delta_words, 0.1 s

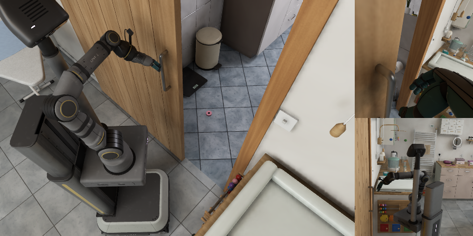R -130 758 766, 29 87 40, 82 -1 -57, 36, tips 13 15 104, 18 64 105, 4 64 105. Camera 1894, -3 84 54, 100 4 0

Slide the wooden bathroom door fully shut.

R right 20 down 17 away 23 tipaway 0 close 8t500504500i500495500m500495500
